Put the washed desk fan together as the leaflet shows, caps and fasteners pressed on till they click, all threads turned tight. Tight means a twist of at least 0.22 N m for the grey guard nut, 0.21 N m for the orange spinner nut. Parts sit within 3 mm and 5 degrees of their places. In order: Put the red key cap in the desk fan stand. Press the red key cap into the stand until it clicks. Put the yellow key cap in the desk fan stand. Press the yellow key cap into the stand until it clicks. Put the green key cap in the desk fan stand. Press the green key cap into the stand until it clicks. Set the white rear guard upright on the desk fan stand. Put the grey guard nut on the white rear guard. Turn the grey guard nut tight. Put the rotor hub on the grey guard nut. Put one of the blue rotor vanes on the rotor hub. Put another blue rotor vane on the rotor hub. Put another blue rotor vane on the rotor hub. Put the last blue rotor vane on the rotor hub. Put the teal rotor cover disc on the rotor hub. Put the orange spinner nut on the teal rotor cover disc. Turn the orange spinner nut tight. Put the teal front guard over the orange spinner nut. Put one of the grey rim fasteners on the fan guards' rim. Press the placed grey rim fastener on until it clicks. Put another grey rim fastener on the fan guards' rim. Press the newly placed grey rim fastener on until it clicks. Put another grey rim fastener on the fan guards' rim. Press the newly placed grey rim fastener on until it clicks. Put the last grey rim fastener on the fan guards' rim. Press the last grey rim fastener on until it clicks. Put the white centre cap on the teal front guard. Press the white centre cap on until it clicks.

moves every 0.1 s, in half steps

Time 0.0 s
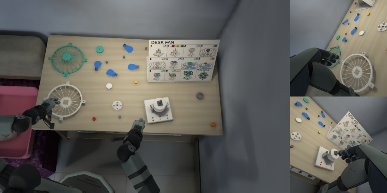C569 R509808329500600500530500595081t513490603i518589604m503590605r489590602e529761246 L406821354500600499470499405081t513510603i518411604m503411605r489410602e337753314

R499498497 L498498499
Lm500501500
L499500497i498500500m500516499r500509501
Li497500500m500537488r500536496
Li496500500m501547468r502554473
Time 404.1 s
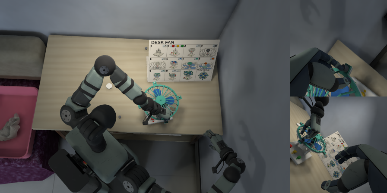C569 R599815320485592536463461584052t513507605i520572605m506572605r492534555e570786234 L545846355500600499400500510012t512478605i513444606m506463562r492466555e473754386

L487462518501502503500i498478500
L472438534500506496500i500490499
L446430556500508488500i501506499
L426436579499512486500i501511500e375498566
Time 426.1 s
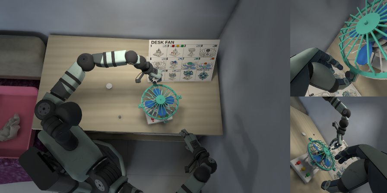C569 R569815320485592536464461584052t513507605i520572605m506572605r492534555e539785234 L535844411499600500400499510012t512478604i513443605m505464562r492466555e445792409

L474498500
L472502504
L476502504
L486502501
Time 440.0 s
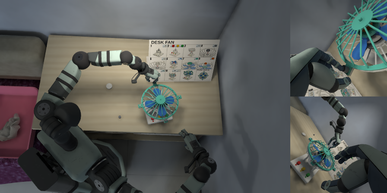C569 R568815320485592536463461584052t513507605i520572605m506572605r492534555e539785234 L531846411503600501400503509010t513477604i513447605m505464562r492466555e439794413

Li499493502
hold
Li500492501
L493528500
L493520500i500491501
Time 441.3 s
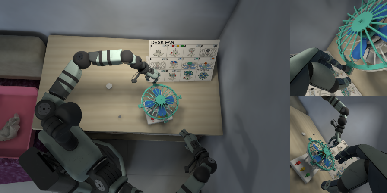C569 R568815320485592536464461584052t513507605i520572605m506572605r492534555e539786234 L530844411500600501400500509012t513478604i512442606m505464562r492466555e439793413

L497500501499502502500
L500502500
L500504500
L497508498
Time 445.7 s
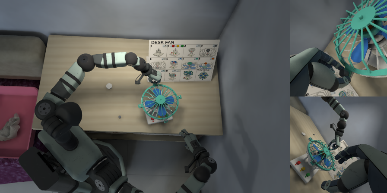C569 R569815320485592536464461584052t513507605i520572605m506572605r492534555e539786234 L535849411499600500400499510007t513475604i513447606m505464563r492466555e444794410

Lt500496500i500501499
Lt500496500
Lt500499500i500503500
Lt500496499i501508498m500500498r500500499
Lt500496498i501509497m501500497r500500497
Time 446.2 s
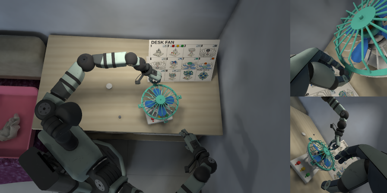C569 R568815320485592536464461584052t513507605i520572605m506572605r492534555e539786234 L535849411499600500400499510005t513473605i513448606m505464562r492466555e444794410

Lt500494498i501510497
Lm500500497
L494494499i501508498r500500498
L495492497m500500497r500500498
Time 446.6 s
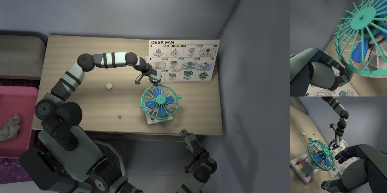C569 R569815320485592536464461584052t513507605i520572605m506572605r492534555e539786234 L535849411499600500400499510004t513473604i513448606m505463558r492466551e444794410

Lr500500498
hold
Lm500500498r500499499
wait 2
L496494500
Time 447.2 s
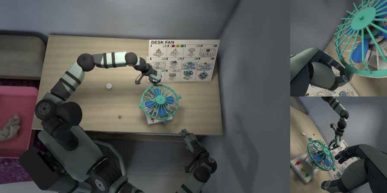C569 R569815320485592536464461584052t513507605i520572605m506572605r492534555e539786234 L535849410499600500400499510004t513473604i513449606m506463555r492465549e444794410

L497492501
hold
hold
hold
L496498500
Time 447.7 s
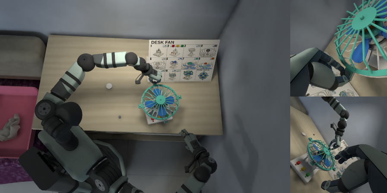C569 R569815320485592536464461584052t513507605i520572605m506572605r492534555e539786234 L535848411499600500400499510004t513473604i513449606m506463555r492465549e444793410

L496500500t500495499i501506499
L496500500t500498500i500502500
Lt500501500i500499500
L496500500
Li500499499
Lt500501500
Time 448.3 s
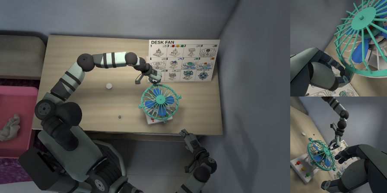C569 R568815320485592536464461584052t513507605i520572605m506572605r492534555e539786234 L535849411499600500400499510007t513475605i513447606m506463555r492465549e444794410

Lt500503500i499497500
Lt500506500i500493500m500500502r500500502
Li500494500m500500504r500501504
Lt500503500m500500504r500501504
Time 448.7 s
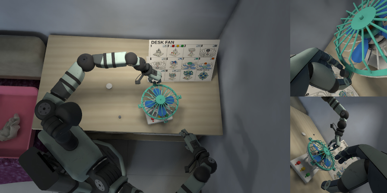C569 R568815320485592536464461584052t513507605i520572605m506572605r492534555e539786234 L535849411499600500400499510014t512479605i513442606m506464557r492466551e444794410

Li500499500m500500504r500501504
hold
hold
Lm500500502
L498496499
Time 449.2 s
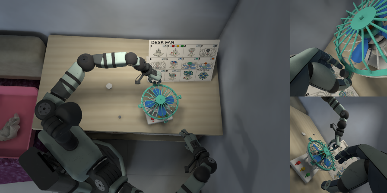C569 R568815320485592536464461584052t513507605i520572605m506572605r492534555e539786234 L535849411499600500400499510015t512480605i513441606m506464562r492467555e444794410

L498492499
L496490500
L496492500
hold
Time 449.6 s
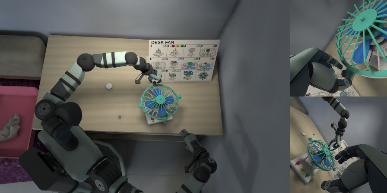C569 R568815320485592536464461584052t513507605i520572605m506572605r492534555e539786234 L535847411499600500400499510015t512480605i513441606m506464562r492467555e444793410

hold
hold
L494476501t500503500i500497500e508496495
L488456504
L463460522500498500500t500503500
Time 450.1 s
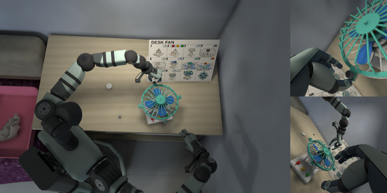C569 R569815320485592536464461584052t513507605i520572605m506572605r492534555e539786234 L535843411499600500400499510018t512482605i513438606m506464562r492467555e444791410

L438480544500494500500
L415502562500492500500
L401520573500490500500t500497500i500502500
L397532575498490499500i500503500e409530538
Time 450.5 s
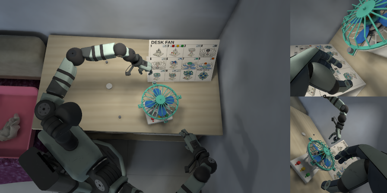C569 R568815320485592536464461584052t513507605i520572605m506572605r492534555e539786234 L519843423499600500400499504019t512483605i513438606m506464562r492467555e428792417

L398538574498488499500t501492499i501507499m500500498r500499498e411536530
L399542572500488500500t500499500i500501500m499500500r500499500
L399544572500488500500i499500500r500500501
L399546572500488500500i499499500m500500501
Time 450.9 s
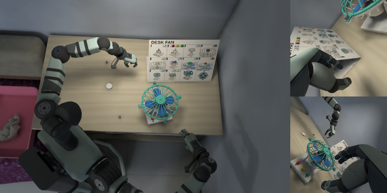C569 R568815320485592536464461584052t513507605i520572605m506572605r492534555e539785234 L498851438500600500400500495014t513479604i513441605m505464562r492466555e408798422

L402550571500486500500t500503500i500498500
L403550569500488500500t500504500i500497500
L403554569500488500500i500497500e442530495
L407556567500488500500
